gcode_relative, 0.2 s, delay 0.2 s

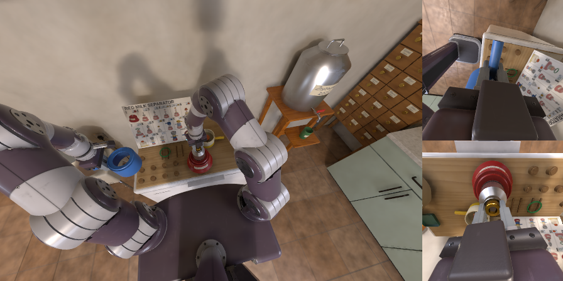R 401 -26 213, 0 0 -100, -19 98 0, 32. L 351 390 288, 0 0 -100, 100 1 0, 18. Base. Camera 10 -13 888, 52 -12 -84, -22 -98 0

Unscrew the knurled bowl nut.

T1 G91 G1 X0.0 Y-0.1 Z0.0 A0.3 B-0.1 C0.1 S41.7
T2 G91 G1 X0.0 Y0.0 Z0.0 A0.0 B0.0 C0.0 S0.0
